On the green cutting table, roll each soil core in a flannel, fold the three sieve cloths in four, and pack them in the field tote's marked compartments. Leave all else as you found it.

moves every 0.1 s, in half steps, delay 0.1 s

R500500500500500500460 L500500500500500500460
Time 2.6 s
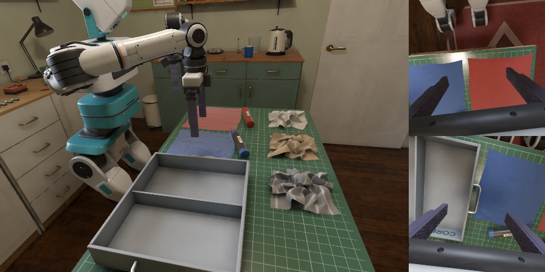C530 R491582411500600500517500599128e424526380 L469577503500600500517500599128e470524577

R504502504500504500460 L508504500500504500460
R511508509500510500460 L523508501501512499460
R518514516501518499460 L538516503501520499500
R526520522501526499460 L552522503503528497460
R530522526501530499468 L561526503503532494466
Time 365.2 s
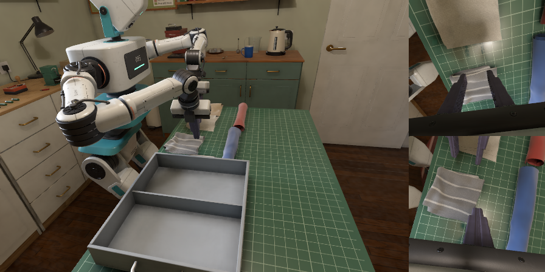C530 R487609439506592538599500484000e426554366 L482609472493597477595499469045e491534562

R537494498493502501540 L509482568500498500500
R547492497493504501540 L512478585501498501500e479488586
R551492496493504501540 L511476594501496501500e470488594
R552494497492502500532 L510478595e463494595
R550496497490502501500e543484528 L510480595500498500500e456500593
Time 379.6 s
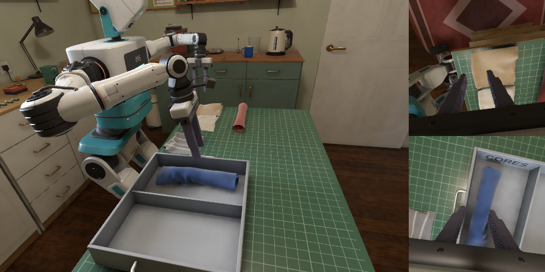C530 R491597399519598498486500401055e414545361 L489601553496598480597500477045e446541625

R554486592500466494500e574490529
R551488592500464494500e571490532
R547494591502464493500e564498533
R544502590504464493500e556502533
R543504592504464493500e557504537
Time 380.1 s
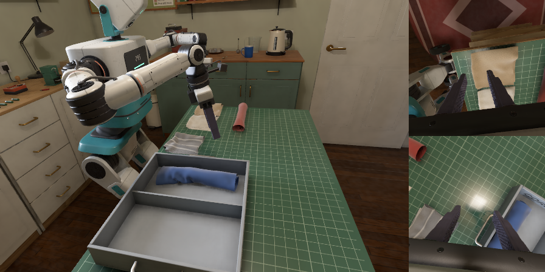C530 R505595424523597505520501402072e433543369 L489601553496598480597500477045e446541626

R543502592503464492500e554504540
R541502590503464492500e553504541
R541504590504464493500e552506547 Le499492499
R543504592504464493500 Le500502500
R541506590503464494500
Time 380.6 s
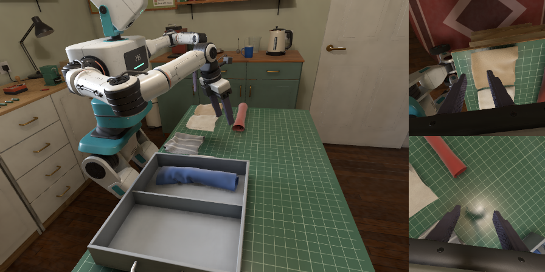C530 R516596450525595517552501415072e449544381 L489602553496598480597500477045e446540626

R541502590504464493500
R538508590504464493500
R538512590506466495500
R540516592506466495500 L500500500
R540518592506464495500
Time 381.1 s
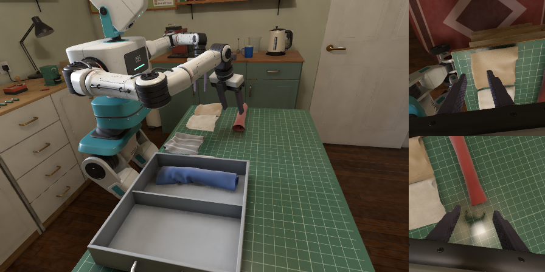C530 R527598475521593529578501438072e462547399 L489601553496598480597500477045e446541626

R538518590506464495500
R538516590506464495500
R536518587506466495500
R529528574507472496500
R524534557506480497500
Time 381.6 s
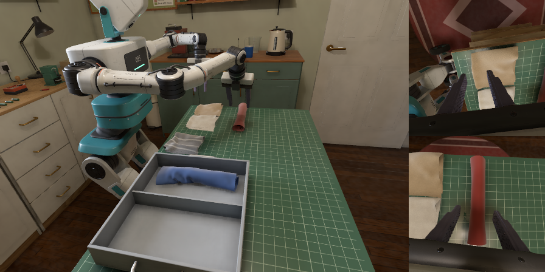C530 R537603500512591539595501468072e470550424 L489601553496598480597500477045e446541625

R517532536504488496500
R509526519503494497500
R505514506
hold
hold
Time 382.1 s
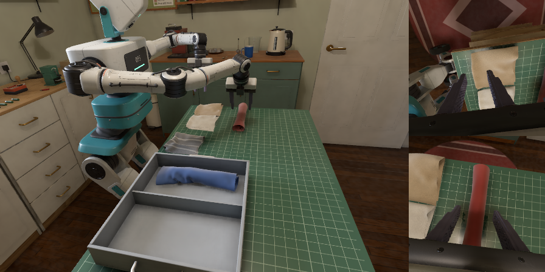C530 R540610507510590543597501476072e471553436 L489601553496598480597500477045e446541626

hold
hold
R503512503501498499500
R505524506
R505534509503500500500
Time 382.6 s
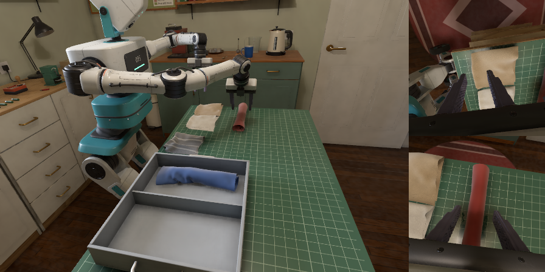C530 R540610508510589544597500477072e471554436 L489601553496598480597500477045e446541626

R502542511
R501544510
R501538507
R501528501
R500518500
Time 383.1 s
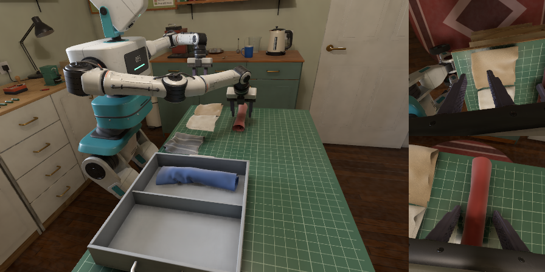C530 R541622510510589545597501477072e470559440 L489601553496598480597500477045e446541626

R500508500
hold
hold
R500500500
R500500500500500500495
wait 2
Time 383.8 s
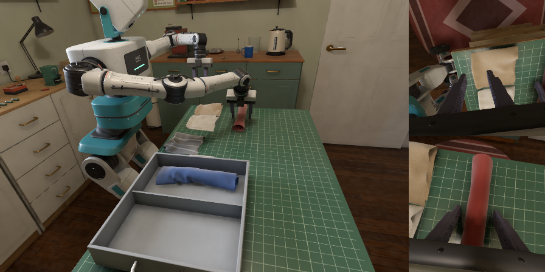C530 R541624510510589545597500477072e470560440 L489601553496598480597500477045e446541626

R500500500500500500495
hold
R500500500500500500495
hold
R500500500500500500495
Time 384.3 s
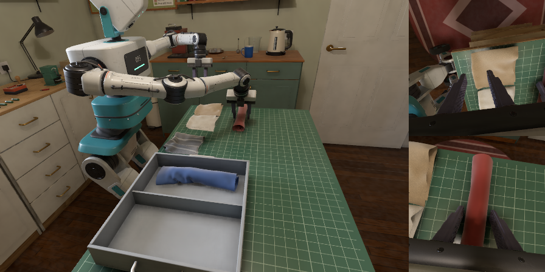C530 R541624510510589545597500477058e470560440 L489601553496598480597500477045e446541626

hold
R500500500500500500495
hold
R500500500500500500495
hold
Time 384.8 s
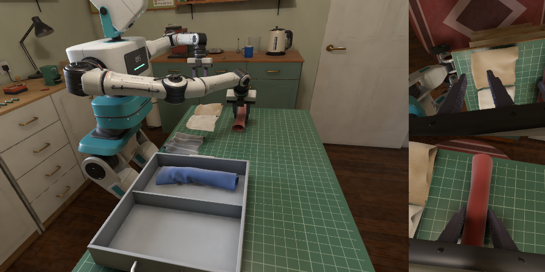C530 R541624510510589545597501477043e470560440 L489601553496598480597500477045e446541626

R501500501500500500495
hold
R501500499500500500495
hold
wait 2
R500500500
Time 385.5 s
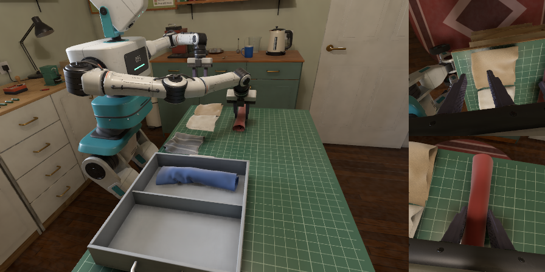C530 R541624510510589545597501477041e470560441 L489601553496598480597500477045e446541626

hold
hold
R500490500
R501480499
R500466497500500500505
R497456494
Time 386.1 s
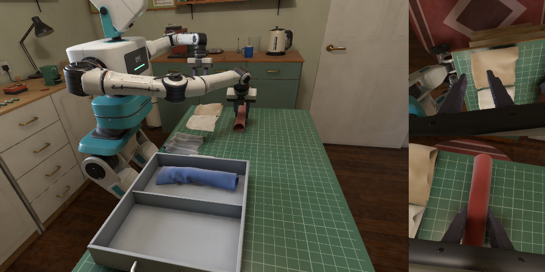C530 R541621510510589544597501477040e470559440 L489601553495598480597500477045e446541626

R495440489500502500500
R493430481501504499500
R488430476500506500500
R485436467500508500500
R478446447500514500500
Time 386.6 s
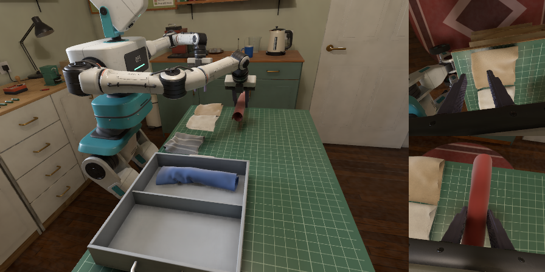C530 R539604505512589544596500473040e471552432 L489601553495598480597500477045e446541626

R471460426501522501500
R469474411501526501500
R466482408501528501500
R465486407501528501500
R465486407500528503500
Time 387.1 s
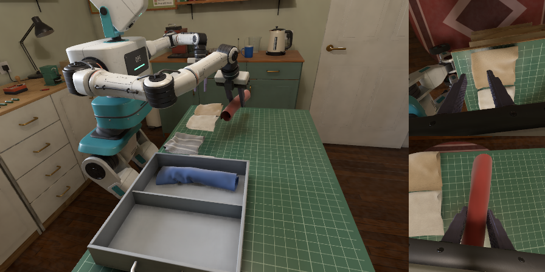C530 R532596485521589541589500454040e465549406 L489601553495598480597500477045e446541626

R465486407500528503500
R466486406499528501500
R465486404499528501500
R463486406500528500500
R463488406500528500500
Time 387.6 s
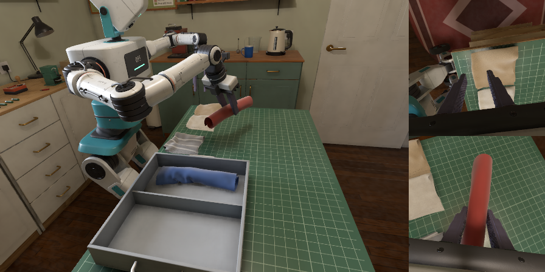C530 R521592457532589533571500430040e451548383 L489601553495598480597500477045e446541626

R463490406500528503500
R462494407500532503500
R459498407499534501500
R456500407499534501500
R456500407500534500500
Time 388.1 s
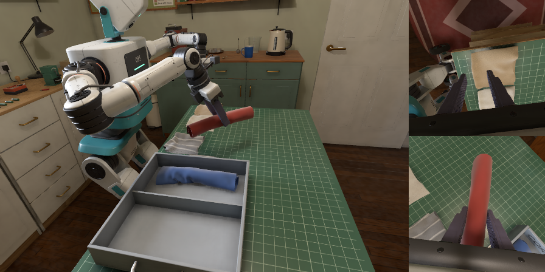C530 R512591433540589523550500413040e431548368 L489601553495598480597500477045e446541626

R457500408501534501500e417494468
R456500407500536503500e422490475
R456500407499536501500e424492481
R458502405499534501500e424496486
R456502407500534500500
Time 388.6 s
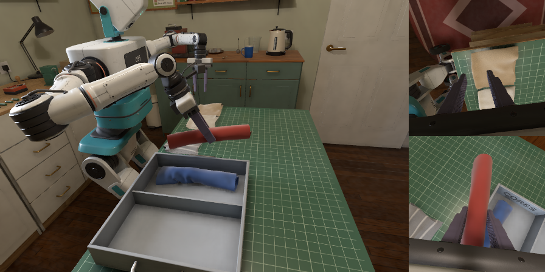C530 R499591404545589507515500401040e409546360 L489601553495598480597500477045e446541626

R455502408500534500500
R457506414499532501500
R461514421499530501500
R467526435500522500500
R472534450500516500500
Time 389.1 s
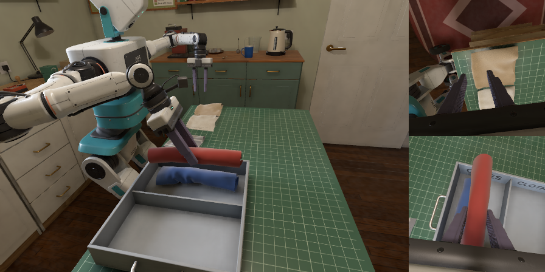C530 R487594380545589493484500401040e389546359 L489601553495598480597500477045e446541626

R478530463499510501500
R487522477500506500500
R495510489500504500500
hold
hold
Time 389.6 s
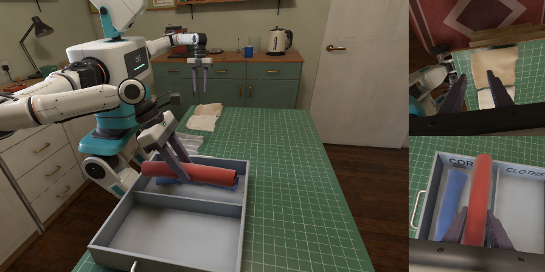C530 R483601373544589490477500403040e381545359 L489601553496598480597500477045e446541626

hold
hold
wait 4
R499510499
R497524497
R497536494
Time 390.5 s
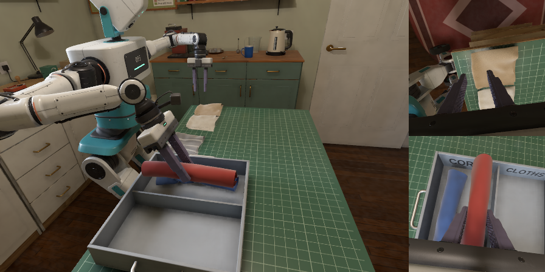C530 R483601373544589490477500403040e382545359 L489601553495598480597500477045e446541626

R497544494
R499546496
R500542497
R499534499
R499524501
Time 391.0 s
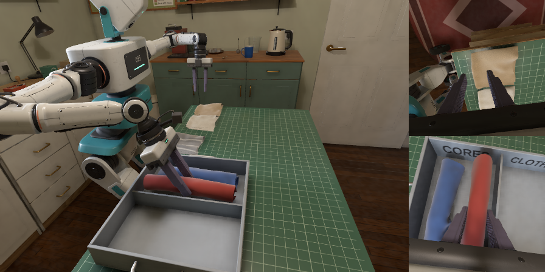C530 R483614371544589490477500403040e381545359 L489601553496598480597500477045e446541626

R500518508
R504514513
R502512514
R502510514
R502508514
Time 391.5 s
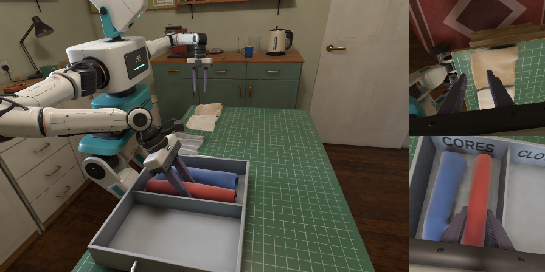C530 R484619373544589490477500403040e383546359 L489601553495598480597500477045e446541626

R504506513
R501504510
R500506508
hold
R498506504
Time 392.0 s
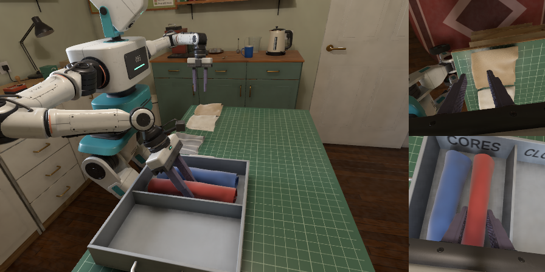C530 R484621376544589490477500403040e385547359 L489601553496598480597500477045e446541626

hold
hold
R499508501501500501511
hold
hold
hold
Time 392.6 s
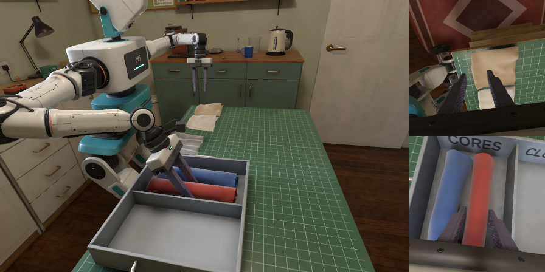C530 R484622377544589490477500403051e385547359 L489601553496598480597500477045e446541626

hold
R499500499
hold
R500500497
hold
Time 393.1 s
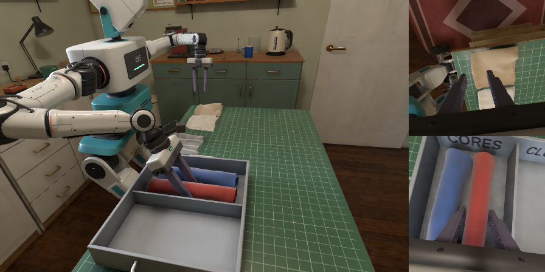C530 R484622377544589490477500403051e385547359 L489601553496598480597500477045e446541626

R499498499
R500494500
R500484500
R497474500
R497460500
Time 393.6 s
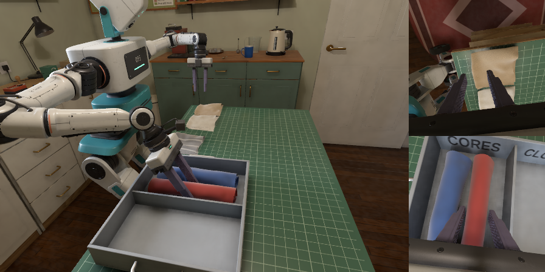C530 R484620376544589490477500403051e385547359 L489601553496598480597500477045e446541626

R497446500
R496438501
R494432503
R493438501
R494448500
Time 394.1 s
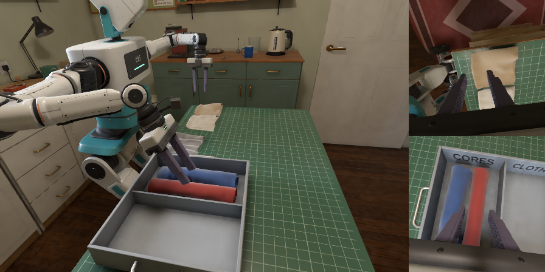C530 R483603377544589490477500403051e382545359 L489601553495598480597500477045e446541626

R497470500
R500492500
hold
hold
R502500523500492500495 L500500500500500500495
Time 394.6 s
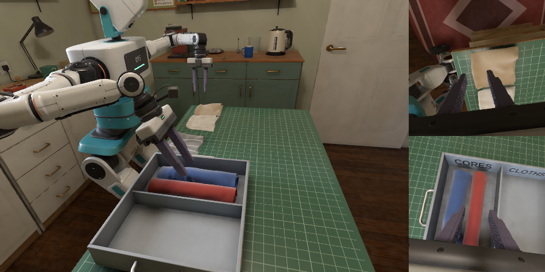C530 R482598377544589490477500403051e382545359 L489601553495598480597500477045e446541626

R504498551500484503500 L500502500
R506498579500478506500 L501504501
R508498599500470506500 L501506501
R508498608500468506495e567504495 L500506503500500500495
R507496609500468508500e576500499 L499504501e497496500
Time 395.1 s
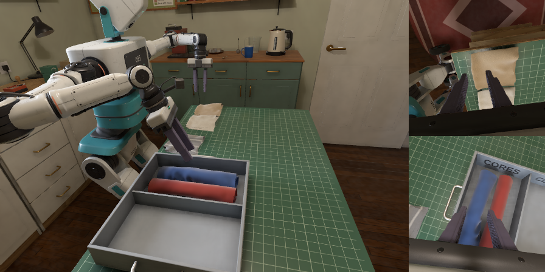C530 R483597396542591498497499400041e390546359 L489602553496598480597500477036e446541626

R507496609500466508494e583500504 L500506500e499506501
R507498609501466507500 L501506501
R507498609501468507500 L500504503
R505500608501468507500 L501504501
R505502608500466506500 L500506500
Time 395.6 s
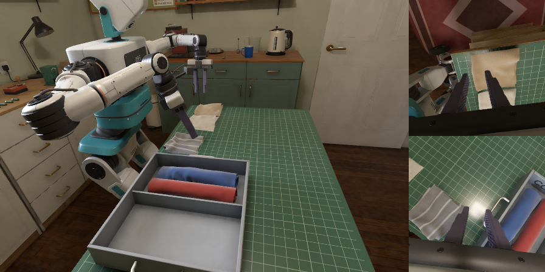C530 R485597423534593509525500403035e414547361 L489603553496598480597500477036e446542626

R502506608498466504500 L500506500
R501508606497468503500e592498548 L500506500
R501510606497468503500e589494556 L501506501
R501510606498466504500 L500506503
R501510606500466503500 L499506501
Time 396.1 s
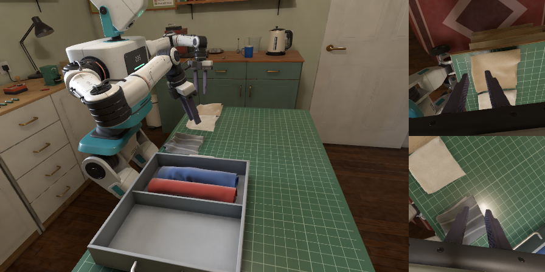C530 R485598453526595516554499416035e440547374 L489605554496598480597500477036e446542626

R501510606500468503500 L499506501
R501510606497468503500 L500506500
R501510606497466503500 L500506500
R501510603499466501500 L501506501
R500512602500468503500 L501506501
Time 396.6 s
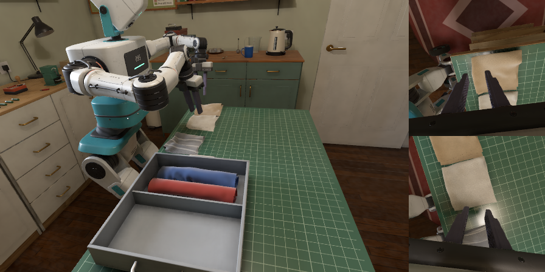C530 R486602486516597520580499441035e461548396 L489607554495598480597500477036e446542626

R498516600500470503500 L500506500
R493522595499472501500 L500508500
R490528589497474500500 L500508500
R490530586499476499500 L500510500
R489530582500478500500 L500510500
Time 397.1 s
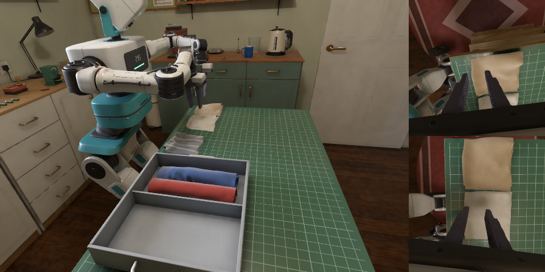C530 R484608512508598520594500465035e470549422 L489609554496598480597500477036e446542626

R491526566500482500500 L500506500
R494518547500488500500 L500504500
R498508524500494500500
hold
hold
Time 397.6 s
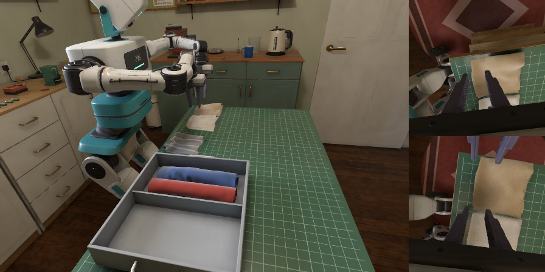C530 R482613526504598520597500477035e471552437 L489611554495598480597500477036e446543626

hold
R501508507500498497500 L499512501499500499500
R502518514500494497500 L497526503499500496500
R504526519500496497500 L494536503
R505532517 L496540501
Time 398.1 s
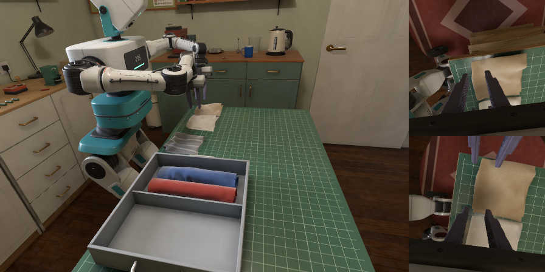C530 R482615527505598520598499479035e471553439 L489613554497598480597498477036e444543627

R501534510 L499538499
R500532503 L500534500
R500526500 L500528500
R500520500 L500520500
R500512500 L500512500
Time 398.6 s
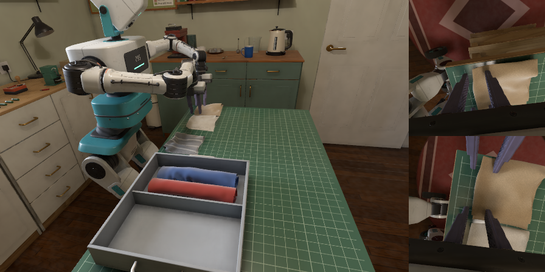C530 R483623529506598520598498479035e471557441 L489623554497598480597498477036e445545626

R500508500 L500506500
L500504500
hold
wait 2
R504502499499500501497 L503502500500500500497
R507502499 L504502499
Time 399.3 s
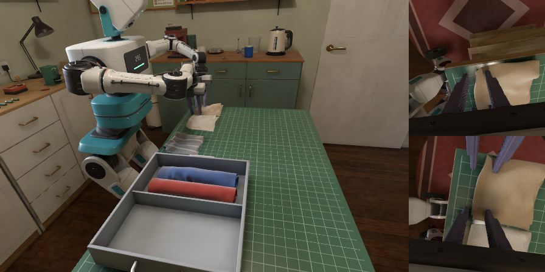C530 R483625529506598520598498479035e470558441 L489625554498598480597498477036e445545626

R507502499500500500500 L504502499
R504502499500500500496 L504502499500500500496
R504502499 L504502499
R504502499500500500497 L504502499500500500497
R504502499 L504502499
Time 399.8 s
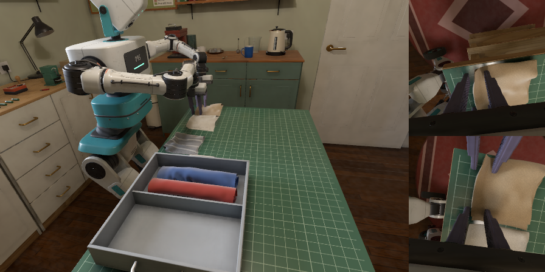C530 R484625529506598520598498479031e470557441 L490625554498598480597497477032e446545626

R504502499500500500497 L503502500500500503497
L504502499
R504502499500500500497 L504502499500500500497
R506502497
R504502499500500500497 L503502500500500500497
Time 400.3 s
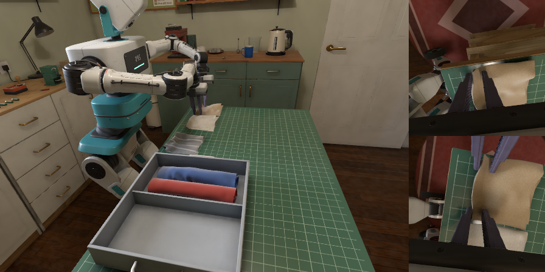C530 R485625529506598520598498479022e471557441 L491625554497598480597498477023e447545626

R504502499 L504502499
R504502499500500500497 L504502499500500500497
L506502500
R504504499500500500497 L504502499500500500497
R507504499 L504502499
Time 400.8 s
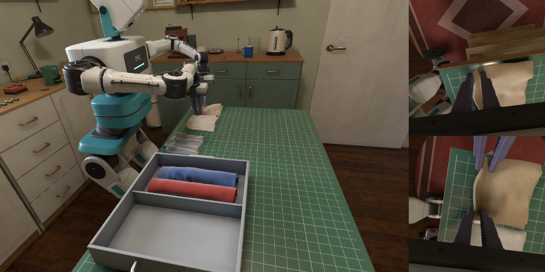C530 R485625529506598521598498479013e471557441 L492625554497598480597498477014e447545625

R507502499500500500497 L503502500500500500497
L503502500
R503504497500500500497 L504502499500500500497
hold
R501504499499500501497 L503502500500500500497
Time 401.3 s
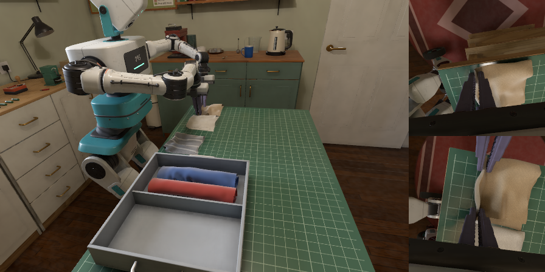C530 R486625529506598521598498479007e471558440 L492625553497598480597498477008e448545625

hold
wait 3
R503504500500500500508
hold
hold
R501504499499500499508
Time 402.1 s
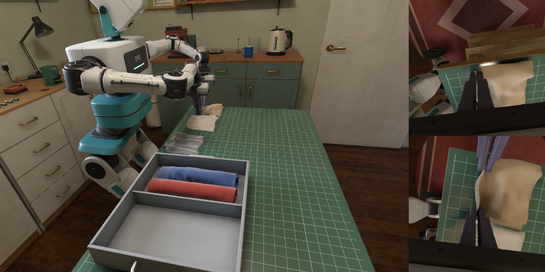C530 R486625529505598521598499479005e471558441 L492625553497598480597498477004e448545625

hold
hold
R501500499500502500505 L501498501500500500497
R501498499 L501496501
R501498499500500500500
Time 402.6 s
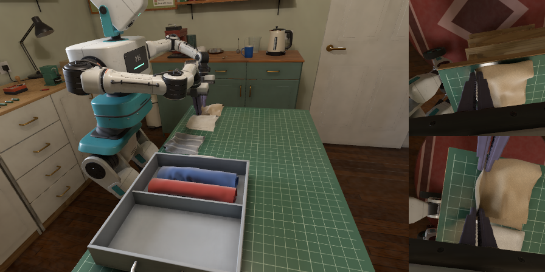C530 R486625529506598520598498479005e471557441 L492625554497598480597498477004e448545625

R500498500 L501498499500500500505
R500500500500500500505 L500500500
hold
hold
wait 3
R501496499 L501496499
